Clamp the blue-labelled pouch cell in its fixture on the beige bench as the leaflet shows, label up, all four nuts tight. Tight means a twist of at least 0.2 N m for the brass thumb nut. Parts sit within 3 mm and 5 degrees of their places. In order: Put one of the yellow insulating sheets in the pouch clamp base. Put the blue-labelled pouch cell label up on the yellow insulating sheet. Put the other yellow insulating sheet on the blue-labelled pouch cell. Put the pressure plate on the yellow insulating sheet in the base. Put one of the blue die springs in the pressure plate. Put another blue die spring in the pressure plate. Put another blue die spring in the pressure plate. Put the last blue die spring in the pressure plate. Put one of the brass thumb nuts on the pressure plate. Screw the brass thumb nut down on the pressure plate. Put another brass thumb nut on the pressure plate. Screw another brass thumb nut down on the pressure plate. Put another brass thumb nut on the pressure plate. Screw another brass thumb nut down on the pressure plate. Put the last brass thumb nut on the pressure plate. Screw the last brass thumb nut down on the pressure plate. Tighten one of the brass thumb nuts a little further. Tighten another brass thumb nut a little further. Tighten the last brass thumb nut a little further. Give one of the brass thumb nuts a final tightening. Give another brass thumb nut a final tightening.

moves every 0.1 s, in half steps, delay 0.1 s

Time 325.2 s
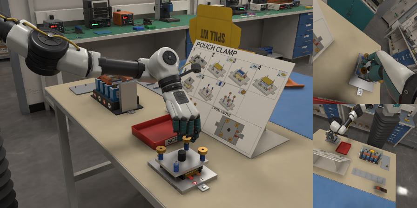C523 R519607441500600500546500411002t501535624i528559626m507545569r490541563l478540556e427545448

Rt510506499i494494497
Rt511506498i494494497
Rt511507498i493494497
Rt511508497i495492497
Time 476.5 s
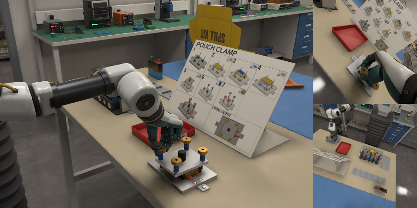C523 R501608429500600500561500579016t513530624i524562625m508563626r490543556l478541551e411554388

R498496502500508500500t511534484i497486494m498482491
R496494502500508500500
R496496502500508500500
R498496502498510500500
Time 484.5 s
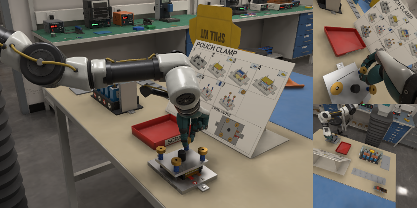C523 R520609441500600500538500592018t515529624i523563625m506561625r490540562l479539556e435548423

Rt503524492i499490497r500500497l500500498
Rt503526491i498489497m500486494r500500497l500500498
Rt504530488i498486495m500484493l500500498
R494494502500506500500t504533486i498485495m500483492r500501497l500501498
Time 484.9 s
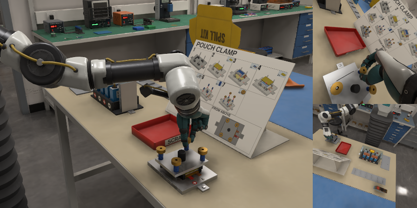C523 R520609441500600500538500592017t515530624i524563625m506560625r491540559l479540554e434548423

R494496502500516500500l500501498
R494496502500522500500
R492494503500524500500r499501499l500501499
R494496502500524500500
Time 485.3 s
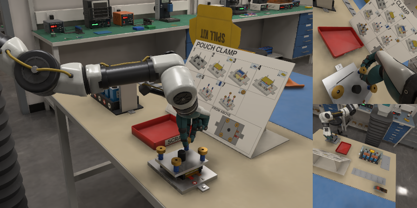C523 R520609441500600500550500586016t513530624i525562625m507560625r490541557l479541552e430553419

R494496502500522500500t507533485m498482491r499502499l500501499
R494494502500522500500
R494496500500524500500t510533485
R494496502500524500500
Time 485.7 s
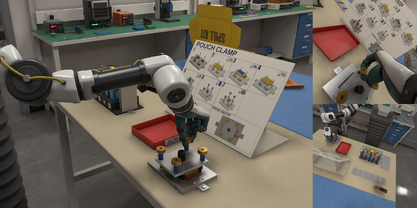C523 R520609441500600500564500577016t511530623i525561625m509561626r490542556l478542551e426557416

R494494502500524500500t512533486m496480490
R494496502500524500500
R494496502500524500500
R494496502500524500500t513533485r500501500
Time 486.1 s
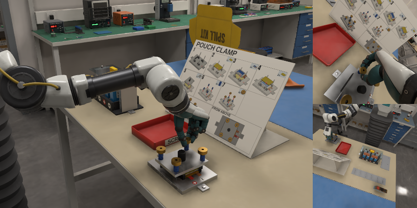C523 R520609441500600500576500565016t511530624i525561625m510561626r490542556l478542551e423560415

R494496502500524500500
R494496502500522500500t514533485i496487495m495479489
R494496504500522500500
R494496502500520500500
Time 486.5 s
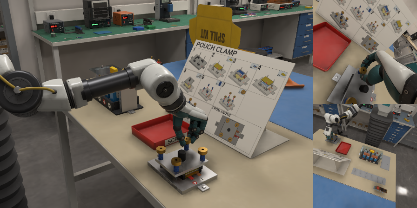C523 R520609441500600500585500552017t513529624i524561625m510561626r490543556l478542551e420563415

R496496502500514500500t513534485
R496496502500510500500
R494496502500510500500
R494496502500510500500
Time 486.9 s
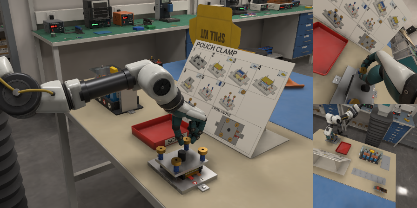C523 R520609441500600500589500545017t516529624i524562625m509561626r490543556l478542551e419564416

R496496502500510500500
R496496502500508500500
R494496502500508500500
R494496502500510500500
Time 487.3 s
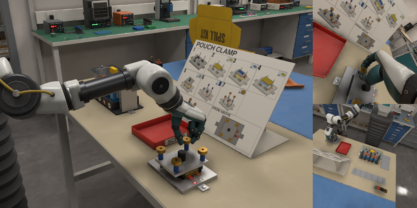C523 R520609441500600499592500540017t517529624i524562625m509561626r490543556l478542551e419564416

R496496502500510500500
R496496502500508500500
R496496502500508500500i498487495m496478488
R496496502502510500500
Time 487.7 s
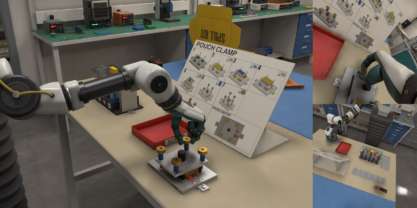C523 R520609441500600499594500535017t517529624i524561625m507561626r490543556l478542551e418565417

R496496502500510500500m498480489
R496494504500510500500t508534485m502487493
R498494506500510500500i497484494m504493497
R498496506500508500500
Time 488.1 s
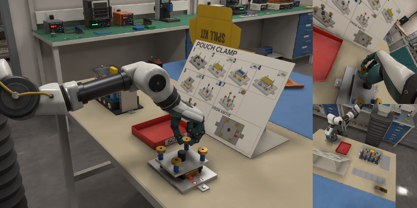C523 R519609440500600499596500529014t518531624i525563625m504557624r490543556l478542551e418566418

R498496506502508500500t506532486i496483494m502488494
R497496508502514500500
R497496508502520500500m500486493
R497496510500516500500
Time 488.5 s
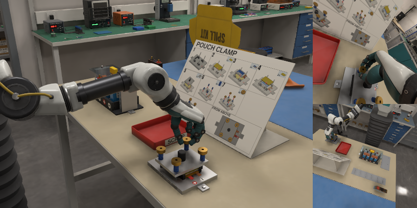C523 R520609440500600500598500520015t518531624i525564625m506557624r490543556l478542551e417566419

hold
hold
R498496502500500500500
hold
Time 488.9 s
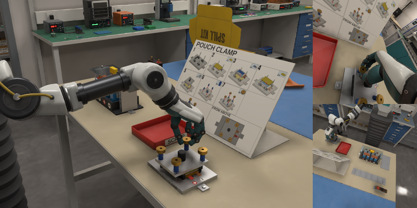C523 R519609440500600499598500517014t517531624i525564625m506557624r490543556l478542551e417567420

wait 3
R498496500500500500500t505532486i496482493m499487494
hold
hold
Rm501489494
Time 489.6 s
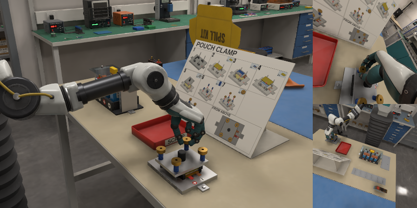C523 R519609440500600499598501518014t517531624i524564625m504556624r490543556l478542551e417567419

Rt503520493i498488496m501494497
Rt500503499i500497499m500502500
Rt499498500i500501500m499504501
Rt499496500i500503500m499506501
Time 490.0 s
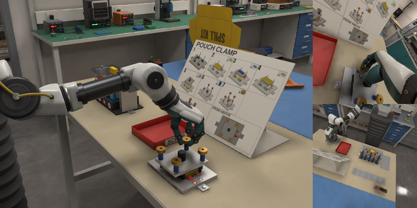C523 R519609439500600499598501518015t518530624i524566625m505555623r490543556l478542551e417567419

Rt499493500i499507500m499513501r500499501l500499501
Rt498487500i499513500m500521501r500500503
Rt498491500i500507500m501516501r500499504l500499504
Ri500502500m502507501r500499503l501499503
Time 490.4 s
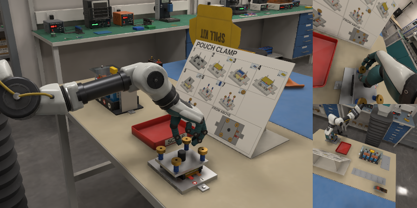C523 R520609440500600499598501518038t516520624i523576626m504572625r490543558l478541552e417567419

Rt499500500r500498506l501499506
hold
Rr500499504l500499504
Rr500500502l500500502
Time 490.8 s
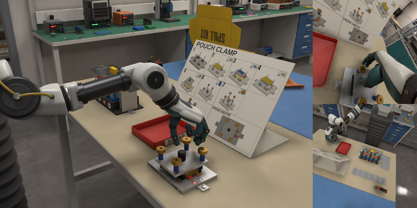C523 R520609440500600499598501518041t515518624i523575626m506575625r490541564l479539558e417567419

hold
Rr500500501
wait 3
R496494500502502500500
hold
hold
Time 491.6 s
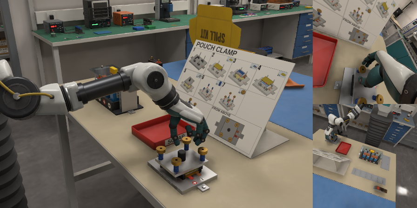C523 R519609440500600499599500517041t515519624i523575626m506575625r490540566l478539559e417567419

hold
R496474506
R497452512500496498500
R503446514502480498500
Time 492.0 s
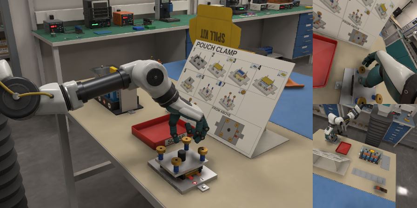C523 R519604441500600499598500518041t515519624i523575626m506575625r490540566l478539559e418566418

R507456513500460500500
R509472511500448502500
R507488507500444500500
R500496506502442500500
